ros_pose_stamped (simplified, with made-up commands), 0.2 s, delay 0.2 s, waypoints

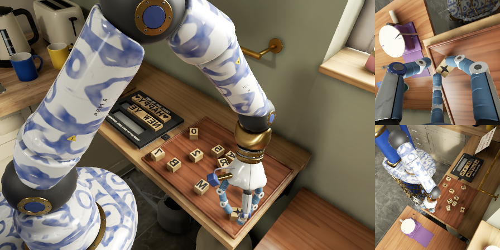R 369 -229 42, -25 -21 -94, 71 62 -33, 31, tips 0 -21 146, 22 12 146, -21 11 146. Base. Camera 20 -359 605, 57 51 -65, 69 -72 4
pose: {position: {x: 0.3693, y: -0.2290, z: 0.0425}, orientation: {x: -0.410, y: -0.897, z: 0.151, w: 0.070}}
gripper: {position: 0.0308}
thumb: {thumb_x: 0.0000, thumb_y: -0.0213, thumb_z: 0.1465}
index: {index_x: 0.0222, index_y: 0.0124, index_z: 0.1463}
middle: {middle_x: -0.0205, middle_y: 0.0113, middle_z: 0.1465}
base: {forward: 0.0000, left: 0.0000, turn_left: 0.000}

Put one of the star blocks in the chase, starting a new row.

pose: {position: {x: 0.3701, y: -0.2282, z: 0.0586}, orientation: {x: -0.415, y: -0.895, z: 0.149, w: 0.070}}
gripper: {position: 0.0104}
thumb: {thumb_x: 0.0000, thumb_y: -0.0158, thumb_z: 0.1446}
index: {index_x: 0.0133, index_y: 0.0074, index_z: 0.1435}
middle: {middle_x: -0.0127, middle_y: 0.0078, middle_z: 0.1435}
base: {forward: 0.0005, left: 0.0005, turn_left: 0.000}
